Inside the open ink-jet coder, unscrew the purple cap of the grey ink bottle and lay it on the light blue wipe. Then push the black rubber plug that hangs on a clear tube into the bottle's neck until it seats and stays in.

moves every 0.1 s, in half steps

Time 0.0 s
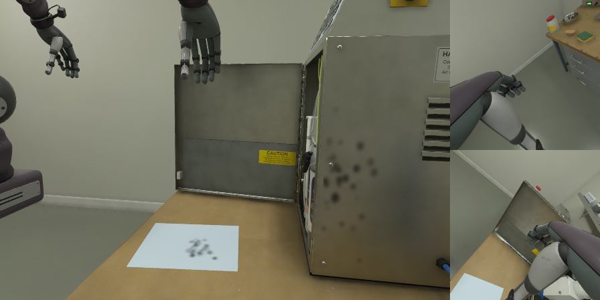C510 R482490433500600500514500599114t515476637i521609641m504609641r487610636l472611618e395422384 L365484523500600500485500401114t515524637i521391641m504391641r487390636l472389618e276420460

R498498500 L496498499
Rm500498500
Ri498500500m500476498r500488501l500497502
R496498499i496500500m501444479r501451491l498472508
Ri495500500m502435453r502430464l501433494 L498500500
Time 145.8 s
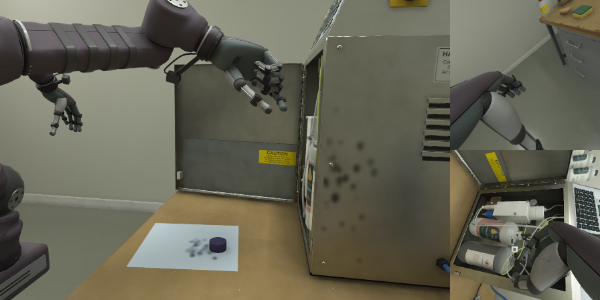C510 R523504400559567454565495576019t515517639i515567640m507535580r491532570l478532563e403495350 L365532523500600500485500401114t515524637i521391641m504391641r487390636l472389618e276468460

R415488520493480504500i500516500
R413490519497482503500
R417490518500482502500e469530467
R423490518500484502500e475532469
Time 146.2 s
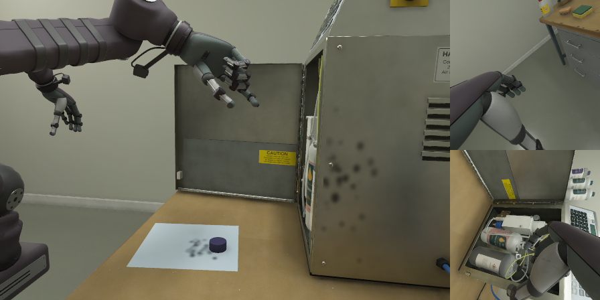C510 R506502404563567460554500584049t515497639i515587640m507535580r491532570l478532563e396499345 L365532523500600500485500401114t515524637i521391641m504391641r487390636l472389618e276468460

R439492513500488500500
R454494509500492500500
R474496506
hold
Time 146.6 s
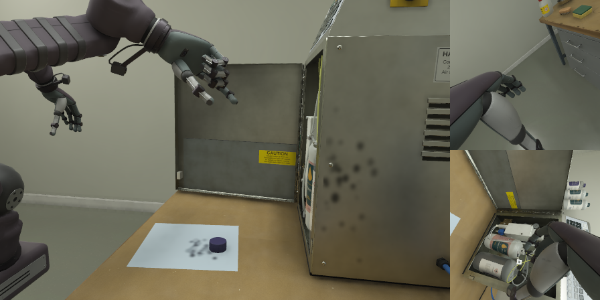C510 R498502406565566463549500587049t515497639i515587640m507535580r491532570l478532563e393502342 L365532523500600500485500401114t515524637i521391641m504391641r487390636l472389618e276468460

R496498501
hold
hold
hold
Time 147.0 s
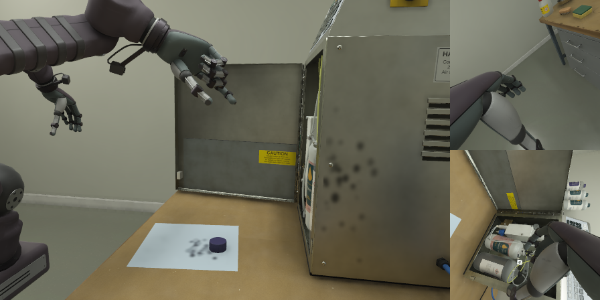C510 R498502406565567464549500587049t515497639i515587640m507535580r491532570l478532563e393502342 L365532523500600500485500401114t515524637i521391641m504391641r487390636l472389618e276468460

hold
hold
hold
hold
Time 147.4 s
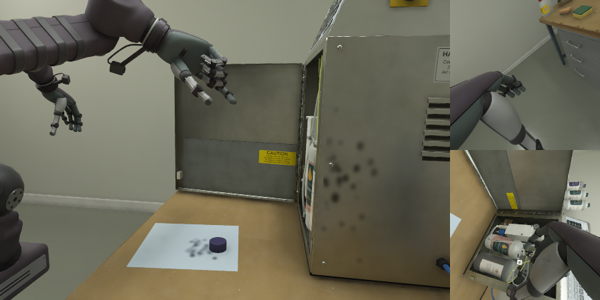C510 R498502407565567464549500587049t515497639i515587640m507535580r491532570l478532563e393502342 L365532523500600500485500401114t515524637i521391641m504391641r487390636l472389618e276468460

done
